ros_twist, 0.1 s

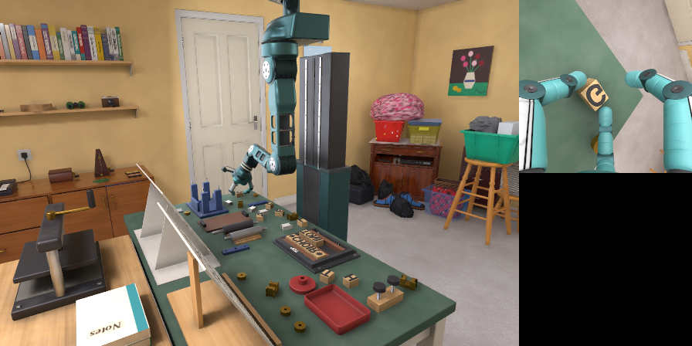R 112 -366 37, -6 -61 -79, -90 -31 31, 52, tips 0 -34 152, 30 17 152, -30 17 152. Base. Camera 695 1041 526, -43 -86 -26, -89 45 -3

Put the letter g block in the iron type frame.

twist: {linear: {x: -0.006, y: 0.005, z: 0.000}, angular: {x: 0.00, y: 0.00, z: 0.00}}
gripper: {position: 0.052}
thumb: {thumb_x: 0.000, thumb_y: 0.000, thumb_z: 0.000}
index: {index_x: 0.000, index_y: 0.000, index_z: 0.000}
middle: {middle_x: 0.000, middle_y: 0.000, middle_z: 0.000}
cmd_vel: {linear: {x: 0.000, y: 0.000}, angular: {z: 0.00}}
